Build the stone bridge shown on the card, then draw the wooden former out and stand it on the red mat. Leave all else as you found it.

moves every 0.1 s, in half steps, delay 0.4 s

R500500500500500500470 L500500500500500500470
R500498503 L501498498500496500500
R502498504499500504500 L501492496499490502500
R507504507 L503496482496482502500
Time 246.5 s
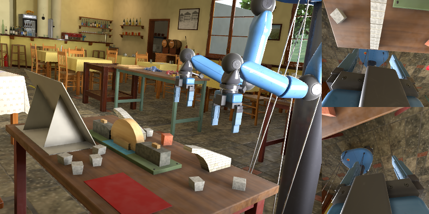C512 R533573631500600500444500583094e609538637 L564573526500600500444500583094e641531541

R517512514500500500500 L505504466492476504500
R516518516 L506516450487472508500
R508518513501500498500 L509524440484470508500
R504516508 L511532434484472508500
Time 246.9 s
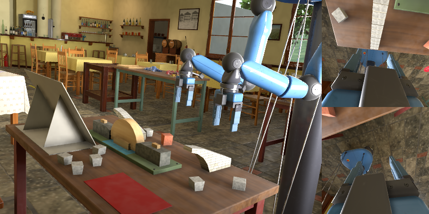C512 R533573632498600500444499583073e610538637 L564572525499600499440500580068e641531541

R503512507501500498500 L510536431483472510500
R501508506 L514540429483472510500
R500506503 L517544428483472510500
L519544432485472511500
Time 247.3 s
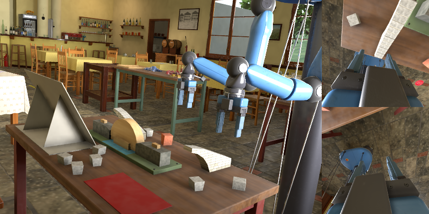C512 R536576635499600500444500583064e613538637 L566576513495599489424504565064e644532540

L518546437485474511500
R500500500 L516542447489478509500
L514532461491482509500
L509522474494486505500
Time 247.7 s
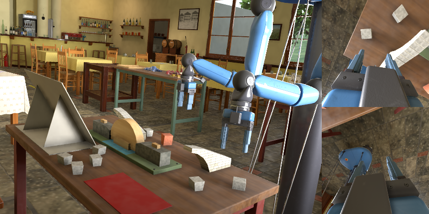C512 R536578636500600500444500583064e614538637 L569585498492597476412504546064e649533538

L505516486498490503500
L500510493498494503500
L501506496499496502500
L501504498
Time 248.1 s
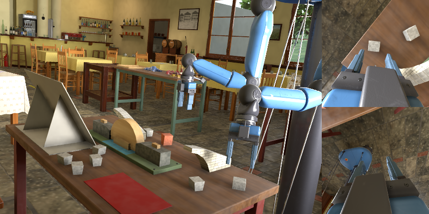C512 R536579636500600500444500583064e614538637 L573594487490594467405501531064e652534537

hold
hold
L500500500
L499514494
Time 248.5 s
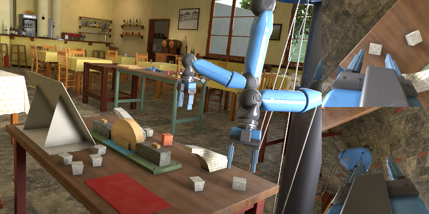C512 R536579636500600500444500583064e614538637 L573596485491593466404500527064e652534537

L498528489
L497534488
L497532488
L497524490
L497516493
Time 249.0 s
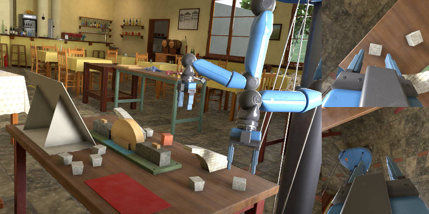C512 R536578636500600500444500583064e614538637 L573598485491593466404500527064e651534537

L499510494
L501508498
L500504500
hold
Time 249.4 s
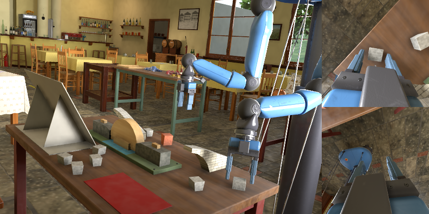C512 R536579636500600500444500583064e614538637 L572604482491593466404500527064e648533535

hold
L500500500499500502464
hold
hold
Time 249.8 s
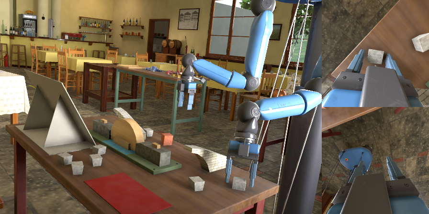C512 R536578636500600500444500583064e614538637 L572606482491593466404500527064e648532534

hold
hold
hold
hold
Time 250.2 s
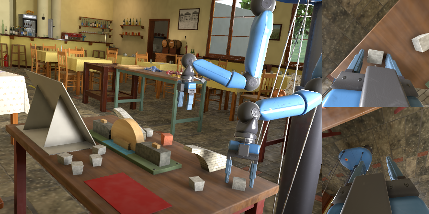C512 R536579636500600500444500583064e614538637 L572606482490593465404500527064e648532535

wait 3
R494490484500502503500 L502488501502498501500
R489482465501502506500 L503476502503494502500
R484484439501500508500 L504474508509488504500
R484488417501498513500 L508476516515482506500
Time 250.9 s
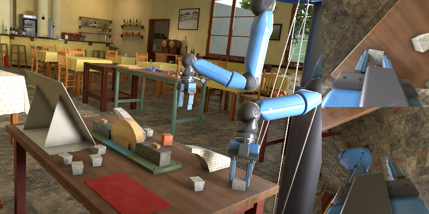C512 R536578636500600500444500583064e614538637 L572606482490593465404500527039e648532535

R487492405499496514500 L513478527520478510500
R491494400498494516500 L514478535525478510500
R496496399496492516500 L516476539529480511500
R499496398494492515500 L516474543532480511500
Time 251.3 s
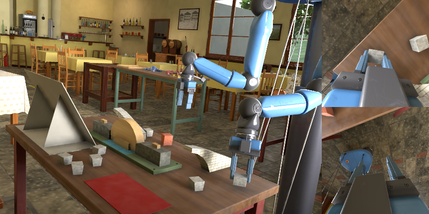C512 R534576628496600501445497583064e613538637 L572603483490594468403497522039e649533535

R500498397491492516500 L513474547532482511500
R500498397489492515500 L512472548533484509500
R500500397488492513500 L513474551533484509500
R499502396486492512500 L510474551533484509500
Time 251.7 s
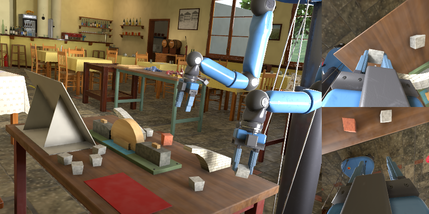C512 R531575606484599500442490581064e612538635 L575597490486598484401487505039e654534536

R497502394486490512500 L509474553533484509500
R497502394485490511500 L507474555533484506500
R493502397485490511500 L509478553533484506500
R489504396485490511500 L507480552534484505500
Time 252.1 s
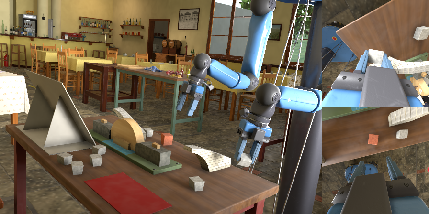C512 R531574584473596493439489578064e610538633 L578592500480598506403481487039e659536538

R490502394483490510500 L504480552534484505500
R492502395481490509500 L504480552535484503500
R494500399483492507500 L507478549533484502500
R497498404485494507500 L508478547532484501500
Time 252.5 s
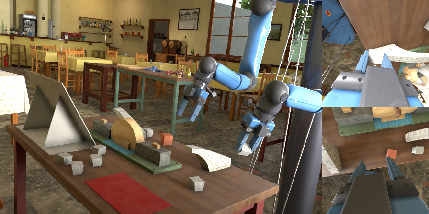C512 R531575560466592481434491575064e606537627 L580586512472592526407480470039e664537540

R501498420488496503500 L507480542527486500500
R503498441490498503500 L507482535521490498500
R502498460492498501500 L506486526514492498500
R502498474 L504490518508494499500
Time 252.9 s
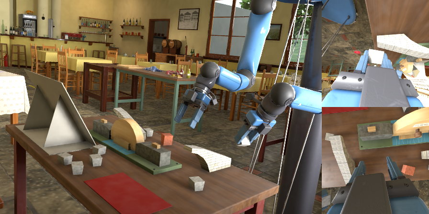C512 R529576537462587468430496571064e601535618 L581582524466583545412488455039e668537542

R501500486498502499500 L503494512506496499500
R500500490498502499500 L501498508
hold
L502498501
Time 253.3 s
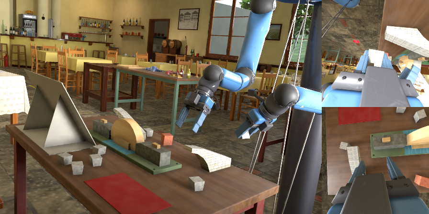C512 R529575523461583461429499570064e598532611 L583578531462575555416498445039e671538544

hold
hold
hold
B502498500
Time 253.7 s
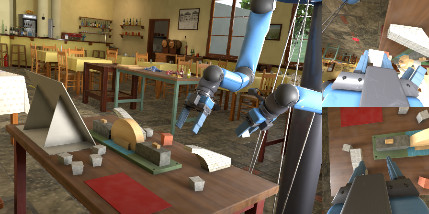C512 R529575521461583460429500571064e597532610 L583577533462574556417499444039e672538545

B506495501
L497500500501500498500 B510491502
B514488503
B518484504
L497500500 B522481505
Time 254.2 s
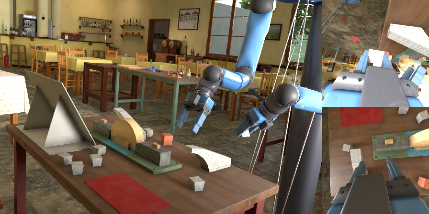C512 R529575521461583460429500570064e597532610 L583577533461574556417499444039e672538545

B525478505
B528476506
B530473506
B532471507
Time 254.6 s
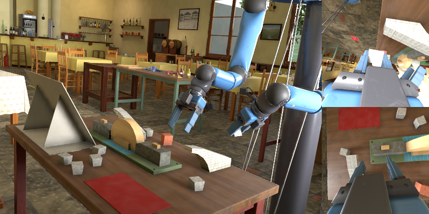C512 R520575520461583460428500570064e589532610 L574577534461573556418500443039e664538546

B535470507
B536469507
B537467508
B537467508
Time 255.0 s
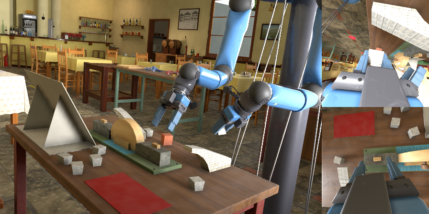C512 R505575520462583459427500568064e573532611 L559577534460573555419500442039e649538548

B538467508
B537468508
B537468508
B535469507
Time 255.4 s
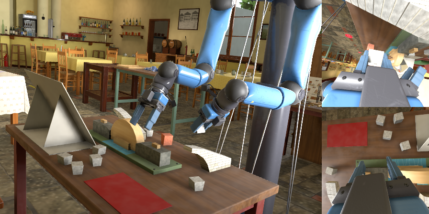C512 R486575519463583458425500567064e552532612 L539577534459574554420500440039e630538550

B533471507
B531473506
B528475506
B525477505
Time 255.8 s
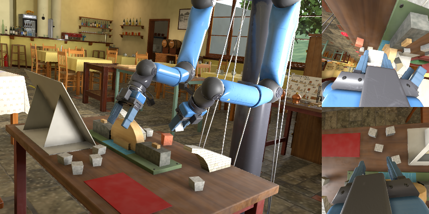C512 R466575517464583457424500565064e530532611 L519577534458574553422500438039e609538552

B522480505
B519484504
B515487503
B511490502
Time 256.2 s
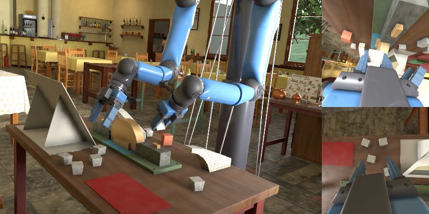C512 R450575516465583457423501563064e511532611 L502577534457574552423500436039e592538553

B507494502
hold
hold
hold
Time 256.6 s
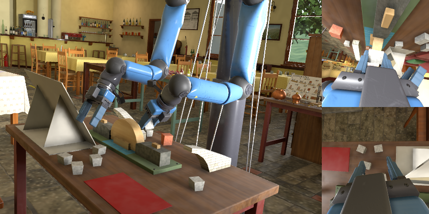C512 R440576515466583456422501562064e500532611 L493578533456574552424500435039e581538554

hold
hold
hold
R495508494 L497502500
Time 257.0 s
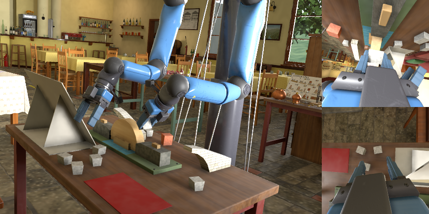C512 R440575514466583456422500562064e498532611 L492577533456574552424500435039e579538554

R488518486 L496506502
R480536480 L498514503
R472548477500502500500 L499520502
R471546482 L500518500
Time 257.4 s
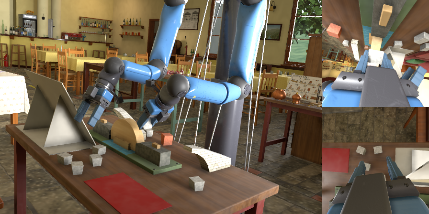C512 R439576514466583456422500562064e498532611 L492577533456574552424500435039e579538554

R475536490 L498512499
R485526497 L500506500
R493518500
R496510499
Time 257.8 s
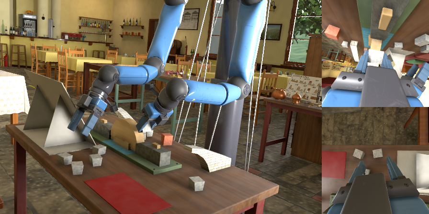C512 R434584510465583457422500563064e494529606 L491581533456573552424500435039e579538554

R498506499
hold
hold
hold
